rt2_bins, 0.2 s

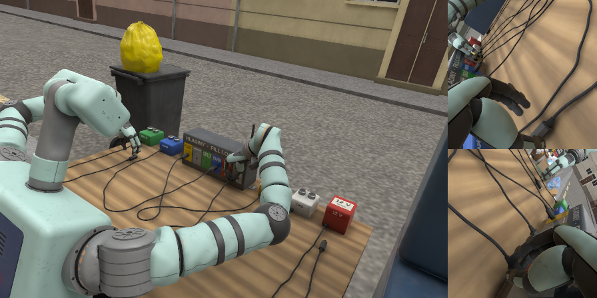R 647 -129 56, 16 1 -99, -6 100 0, 9, tips 16 32 104, 22 53 106, 6 54 105. L 553 270 46, 12 1 -99, -5 100 0, 39, tips 12 -14 104, 20 -65 105, 5 -65 105. Base. Camera -136 -577 575, 76 49 -42, 57 -81 10

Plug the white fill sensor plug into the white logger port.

0 123 130 129 128 128 128 255 128 128 128 128 128 128 128 128 128 128 129 118 128 128 128 159 128 124 128 128 132 128 128 133 128 128 128 128
